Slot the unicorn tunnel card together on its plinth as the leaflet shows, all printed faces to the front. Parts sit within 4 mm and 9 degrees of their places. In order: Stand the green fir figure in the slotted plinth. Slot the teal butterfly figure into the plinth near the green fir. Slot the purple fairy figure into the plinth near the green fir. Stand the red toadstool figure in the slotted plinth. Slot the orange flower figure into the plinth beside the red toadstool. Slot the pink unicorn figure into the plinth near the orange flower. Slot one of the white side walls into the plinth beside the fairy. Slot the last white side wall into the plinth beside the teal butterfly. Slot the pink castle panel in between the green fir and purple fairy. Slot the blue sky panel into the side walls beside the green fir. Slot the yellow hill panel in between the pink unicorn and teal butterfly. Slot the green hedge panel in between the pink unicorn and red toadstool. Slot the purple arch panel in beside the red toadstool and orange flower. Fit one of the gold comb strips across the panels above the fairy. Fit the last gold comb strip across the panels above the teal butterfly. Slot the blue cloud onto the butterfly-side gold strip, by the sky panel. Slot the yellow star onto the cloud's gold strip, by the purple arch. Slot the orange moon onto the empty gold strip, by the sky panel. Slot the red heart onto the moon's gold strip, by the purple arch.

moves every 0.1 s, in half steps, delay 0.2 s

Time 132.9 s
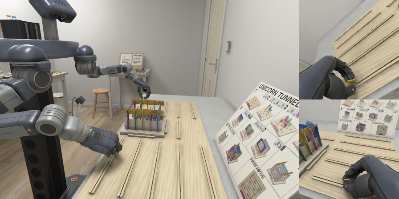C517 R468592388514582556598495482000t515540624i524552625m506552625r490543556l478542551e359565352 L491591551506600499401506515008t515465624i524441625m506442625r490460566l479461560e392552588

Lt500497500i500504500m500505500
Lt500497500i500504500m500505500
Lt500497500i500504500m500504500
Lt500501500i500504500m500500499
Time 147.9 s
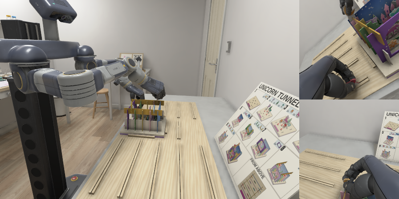C517 R511564464513582555598497481000t515540624i524552625m506553625r490543556l478542551e450531367 L484591496506600499401506514000t515460624i523446625m506447625r490460564l479461558e446537579

Lm500506497r500500497
R497502499 Lr500500497l500500498
R497502499 Lr500500497l500500498
hold
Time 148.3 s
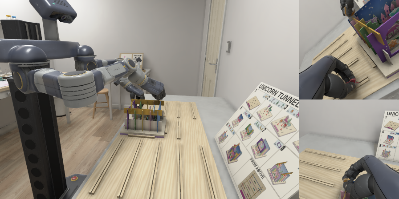C517 R511565464513582555598497481000t515540624i524552625m506552624r490543556l478542551e451532367 L484591496506600499401506514000t515459624i524447625m506447625r490460560l479461555e446537579

Lr500499498l500499498
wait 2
Rt500505498i499498499m499497499 L498492501r499499499l500499499
Rt499500500i500499500m500499500 L498484501
Rt500499500i500502500m500502500 L497478499e502484499
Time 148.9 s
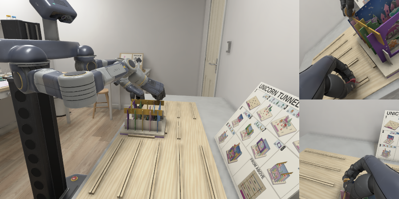C517 R511566464513582555598497481000t515540624i524552625m506553625r490543556l478542551e451532367 L484590496506600499401506514000t515459624i524447625m506447625r490459557l479460552e445537579

Rt500498500i500503500m500503500 L497474499r500499499l500499499e504476498
Rt500497500i500504500m500504500 L498470496
Rt500495500i500507500m500505500r500499502l500499501 L499468492
Rm500505500r500497503l501498505 L499468487
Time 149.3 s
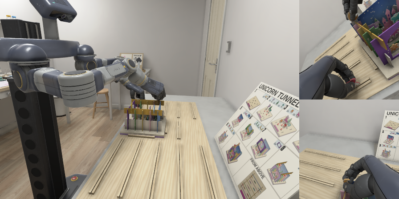C517 R511566464513582555598497481004t515537624i524555625m506556625r490543556l478542551e451532367 L484585496506600499401506514000t515459624i524447625m506447625r490458556l478459551e446532579

Rr500498506l500499504 L500466485
R497496497r500499504l501498504 L499466481
R498492494l501499504 L498468479
R496482486r500500502l501500504 L499468477
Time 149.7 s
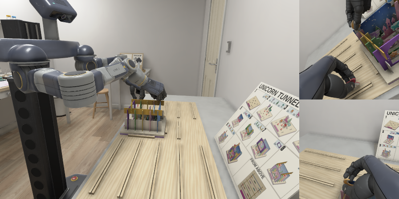C517 R511565464513582555598497481013t515533624i524561625m506561625r490540561l478539555e450532367 L484578493506600499401506514000t515459624i524447625m506447625r490458556l478458551e450529576

R496472480r500500502 L500468474
R493470479r500500502 L500470474e525472472
R490472476498500501500r500500502 L500472474e523472473
R480474452492498501500r500500502e470476469 L500472474e524482475
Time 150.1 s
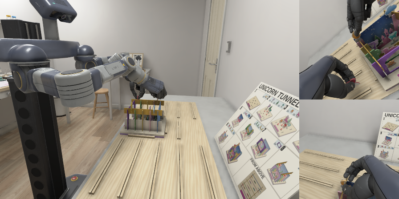C517 R511561461514582555598497481013t515533624i524561625m506561625r490540564l479539559e448529364 L484572488506600499401506514000t515459624i524447625m506447625r490458556l478458551e455524571

R468478429488498503500e453474455 L500472474
R461480417486500504500e441476447 L499472472
R458482411486498504500e435484449 L499472472
R458484409484498504500e428488448 L499474472
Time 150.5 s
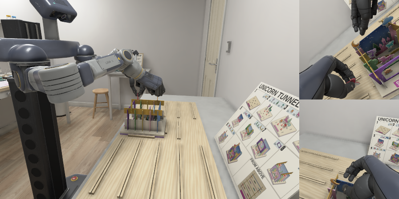C517 R506556449512586550598497481013t515533624i524561625m506561625r490540566l479539559e439524355 L485566483506600499401506514000t515459624i524447625m506447625r490458556l478458551e460520565

R456488410484498504500e428490457 L501474471
R456490410484498504500e425494462 L501476471
R456488412484500504500e420496464 L500478470e525498466
R456488412484500503500e420500471 L498480470e523502462
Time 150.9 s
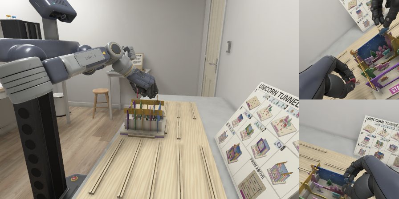C517 R496553428509591540598498483013t515533624i524561625m506561625r490540566l479539559e422522345 L485560476506600499401506514000t515459624i524447625m506447625r490458556l478458551e465515558

R456490410484498503500e417504474 L499484472
R456492412486498504500e421506481 L500490480
R456492412484498504500e425510486 L500496489
R456492412484498504500e424512491 L500498496
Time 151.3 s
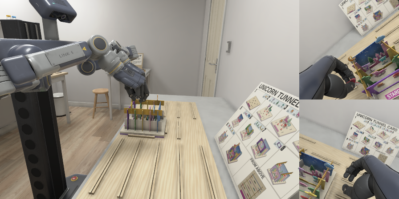C517 R487551407507596529599498484013t515533624i524561625m506561625r490540566l479539559e403522339 L485556470506600499401506514000t515459624i524447625m506447625r490458556l478458551e469515551

R456494412484500504500e423514493 L499500498
R455496413484500504500e428516498
R455496413484498504500e432514503 L497500499
R456496412484498504500e435514506
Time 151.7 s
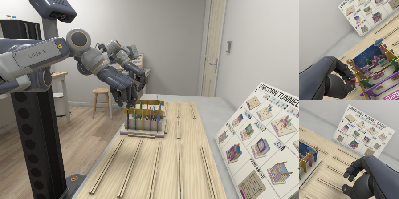C517 R477550387504598517599498484013t515533624i524561625m506561625r490540566l479539559e386526338 L486556468506600499401506514000t515459624i524447625m506447625r490458556l478458551e469514550

R456498412484500504500e443516509 L498502501
R457504414484500504500e444516511 L498502501
R460508419486498504500e451518512 L498502501
R472508449490498502500
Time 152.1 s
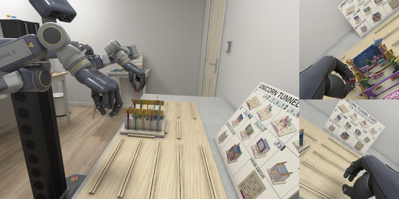C517 R467550366501600506599500485013t515533624i524561625m506561625r490540566l479539559e371530340 L486556468506600499401506514000t515459624i524447625m506447625r490458556l478458551e469515550

R488506481 L498502501t500490497m499507497r500499500
R497504497 L499504503
L499506503
L499504503
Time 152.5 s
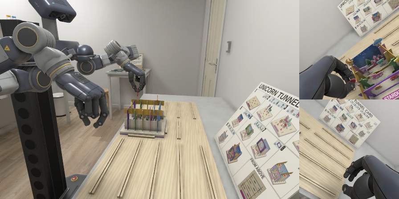C517 R462552356500600501599500486013t515533624i524561625m506561625r490540566l479539559e367532341 L486557468506600499401506514000t515460624i524447625m506448625r490457556l478458551e470515550

hold
hold
hold
hold
R500498504 L497500503
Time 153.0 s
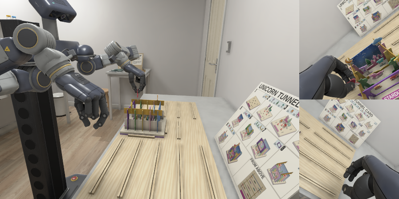C517 R463552356500600501599500486013t515533624i524561625m506561625r490540566l479539559e367532341 L486558468506600499401506514000t515460624i524447625m506448625r490457556l478458551e470515550

L498500505
hold
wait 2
L498504501501506497500
L498510501503512497500
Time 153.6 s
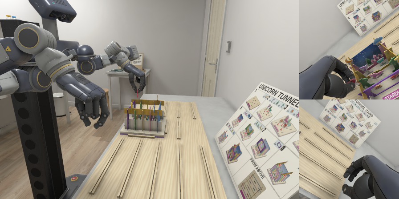C517 R463552357500600501599500486013t515533624i524561625m506561625r490540566l479539559e367532341 L486558468506600499401506514000t515460624i524447625m506448625r490457556l478458551e469515550

L499510503
L499508503
L499504503
hold
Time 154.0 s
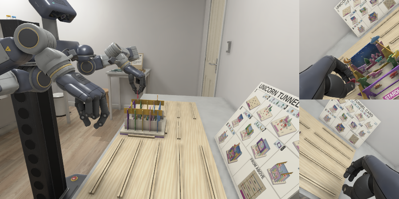C517 R463552357500600501599500486013t515533624i524561625m506561625r490540566l479539559e367532341 L486560468507600500402507520000t515460624i524447625m506448625r490457556l478458551e469517551

hold
L499502503
L499504503
L498506501
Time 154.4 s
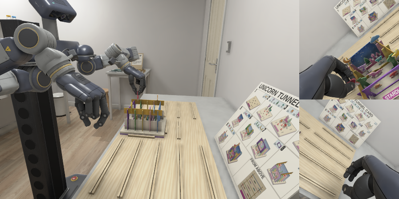C517 R463552357500600501599500486013t515533624i524561625m506561625r490540566l479539559e367532341 L486561468507600500402507520000t515460624i524447625m506448625r490457556l478458551e469517551

L496506502
L496506502
L499506503
L499506503
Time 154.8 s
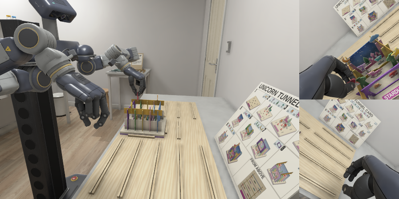C517 R463552357500600501599500486013t515533624i524561625m506561625r490540566l479539559e367532341 L486562468507600500402507519000t515460624i524447625m506448625r490457556l478458551e470518551

L499504503
L498504501
L498504501
L499504503
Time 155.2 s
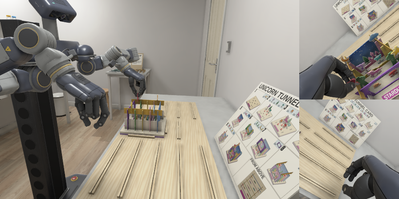C517 R463552357500600501599500486013t515533624i524561625m506561625r490540566l479539559e367532341 L486564468507600500402507519000t515460624i524447625m506448625r490457556l478458551e470519551

L499504503
hold
L498502501t500489496i499504499m500506497
hold
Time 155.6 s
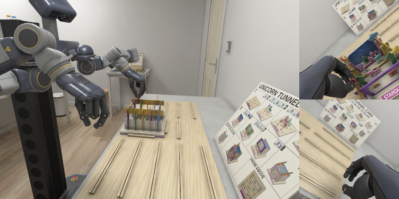C517 R463552357500600501599500486013t515533624i524561625m506561625r490540566l479539559e367532341 L486564468507600500402507519000t515460624i524447625m506448625r490457556l478458551e470519551

hold
L497500503
hold
hold
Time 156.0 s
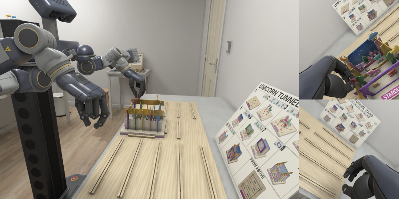C517 R463552357500600501599500486013t515533624i524561625m506561625r490540566l479539559e367532341 L486565468507600500402507520000t515460624i523446625m507448625r490457556l478458551e470519551

hold
Lt500495498i500502499m499503498
Lt500501500i500501500m500501500
Lt500501500i500498500m500499500
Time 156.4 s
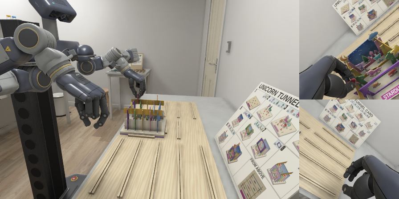C517 R463552357500600501599500486013t515533624i524561625m506561625r490540566l479539559e367532341 L486565468507600500402507519000t515460624i524446625m506448625r490457556l478458551e470519551

Lt500502500i500497500m500497500
Lt500503500i500496500m500496500
Lt500506500i500495500m500493500r500501502l500501501
Lt500504500i500496500r500502504l501503503
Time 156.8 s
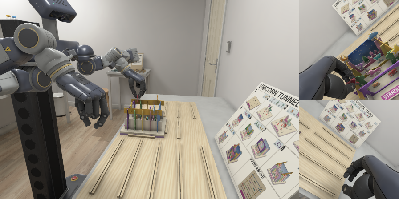C517 R463552357500600501599500486013t515533624i524561625m506561625r490540566l479539559e367532341 L486565468507600500402507519005t515463624i524443625m506444625r490457556l478458551e470519551

Lt500503500r500501503l501502505
Lr500501506l500501503
Ll500500502
L498498501r500501505l500500502
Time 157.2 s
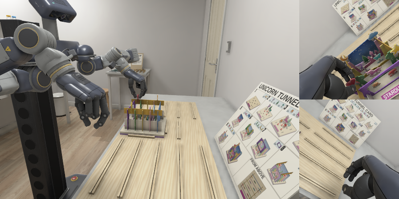C517 R463552357500600501599500486013t515533624i524561625m506561625r490540566l479539559e367532341 L486565468507600500402507519013t515467624i524439625m506439625r490459562l478461555e470519551

L498494501r500500502
L498484501r500500502l501500502
L499470503
L498454505499500503500l500500502e493478503
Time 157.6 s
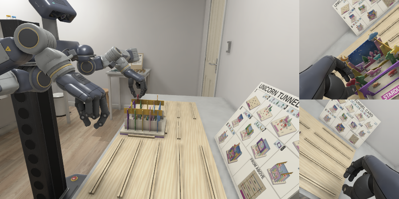C517 R463552357500600501599500486013t515533624i524561625m506561625r490540566l479539559e367532341 L486563468507600500402507519013t515467624i524439625m506439625r490460566l479461557e470519551

L498438512500496504500e489470505
L495422519500494506500l500500501e494484502
R499498503 L493412529499494509500e500502500
L495428528499494507500e504508498
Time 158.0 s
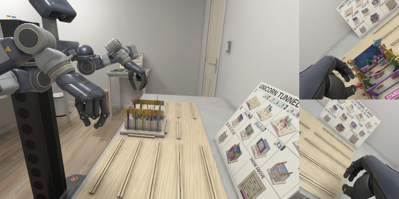C517 R463552357500600501599500486013t515533624i524561625m506561625r490540566l479539559e367532341 L485547471504600500401504516013t515467624i524439625m506439625r490460566l479461559e468514552

L495462519500496504500
L496486510
hold
L499500503
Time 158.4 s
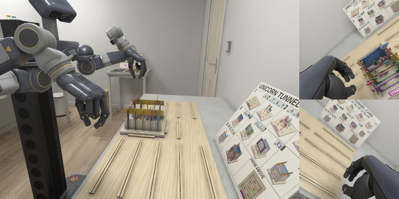C517 R463552357500600501599500486013t515533624i524561625m506561625r490540566l479539559e367532341 L484540474501600499401501514013t515467624i524439625m506439625r490460566l479461559e468515552

L499502503
L500504504
L497506503
L497506503501500502500
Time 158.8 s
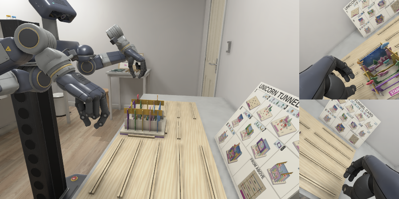C517 R463552357500600501599500486013t515533624i524561625m506561625r490540566l479539559e367532341 L485540475501600500401501514013t515467624i524439625m506439625r490460566l479461559e468515552

hold
L498500501500500500500
hold
hold
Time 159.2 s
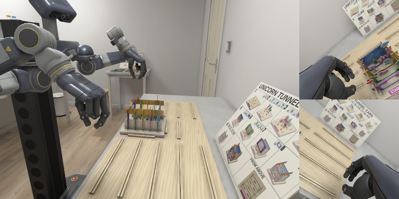C517 R463552357500600501599500486013t515533624i524561625m506561625r490540566l479539559e367532341 L484541475500600500401500514013t515467624i524439625m506439625r490460566l479461559e468516552

hold
hold
hold
hold
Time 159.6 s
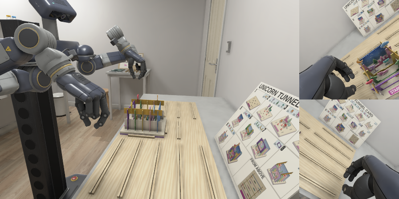C517 R463552357500600501599500486013t515533624i524561625m506561625r490540566l479539559e367532341 L484541475500600500401500514013t515467624i524439625m506439625r490460566l479461559e468516552

hold
hold
hold
hold
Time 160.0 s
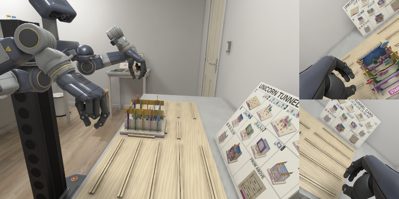C517 R463552357500600501599500486013t515533624i524561625m506561625r490540566l479539559e367532341 L484541475500600500401500514013t515467624i524439625m506439625r490460566l479461559e468516552

done
